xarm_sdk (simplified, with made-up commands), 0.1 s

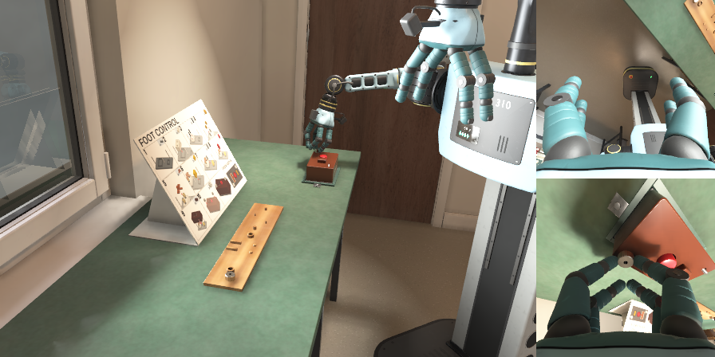R 169 -625 82, 30 -1 -95, 3 100 -1, 17, tips 18 -17 131, 19 17 131, -19 9 128, -19 -8 128. L 468 186 453, 0 0 -100, 0 -100 0, 112, tips 19 66 131, 19 -66 131, -19 -66 131, -19 66 131. Base. Camera 1004 686 617, -41 -82 -39, -90 44 2
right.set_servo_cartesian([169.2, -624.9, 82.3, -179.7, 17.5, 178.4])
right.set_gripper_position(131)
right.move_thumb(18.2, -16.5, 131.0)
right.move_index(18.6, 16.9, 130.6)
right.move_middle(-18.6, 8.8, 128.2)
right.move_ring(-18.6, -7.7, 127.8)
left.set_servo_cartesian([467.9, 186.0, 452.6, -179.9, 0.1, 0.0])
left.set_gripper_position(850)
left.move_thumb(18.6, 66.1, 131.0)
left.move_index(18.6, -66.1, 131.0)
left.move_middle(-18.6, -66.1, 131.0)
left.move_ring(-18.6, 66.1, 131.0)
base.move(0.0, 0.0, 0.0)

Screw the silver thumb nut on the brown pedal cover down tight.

right.set_servo_cartesian([166.1, -633.6, 82.4, -180.1, 18.0, 144.3])
right.set_gripper_position(14)
right.move_thumb(18.2, -8.0, 128.0)
right.move_index(18.6, 4.4, 126.1)
right.move_middle(-18.6, 4.8, 126.7)
right.move_ring(-18.6, -4.1, 126.3)
left.set_servo_cartesian([468.1, 186.2, 452.5, -179.9, 0.1, 0.0])
base.move(-0.1, -0.3, 0.0)
